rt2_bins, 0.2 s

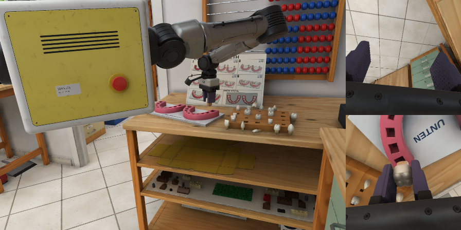R 323 -530 878, -1 0 -100, 100 6 -1, 26. L 449 15 1140, 0 0 -100, 0 -100 0, 94. Base. Camera -673 18 1196, 89 -32 -32, -36 -93 -6

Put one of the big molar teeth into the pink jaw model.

0 170 147 123 128 128 178 207 128 128 128 128 128 128 0 128 128 128
